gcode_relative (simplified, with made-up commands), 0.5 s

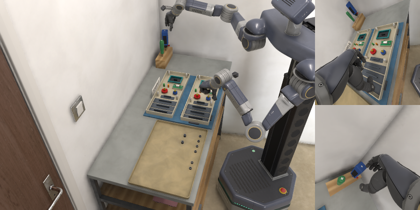R 376 -759 273, 13 -1 -99, -1 -100 1, 56, tips 15 11 124, 21 82 126, 4 82 125, -13 83 122, -27 85 109. L 359 -137 142, 0 0 -100, -14 99 0, 32, tips 16 -14 108, 16 -79 109, 7 -43 74, -10 -40 66, -22 -39 60. Base. Camera 980 1013 1228, -20 -72 -66, -95 31 -5

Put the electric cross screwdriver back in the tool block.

T1 G91 G1 X-22.4 Y47.1 Z1.9 A-0.3 B2.0 C19.6 S56.1
T2 G91 G1 X0.3 Y0.2 Z-0.1 A0.0 B0.0 C0.0 S31.9
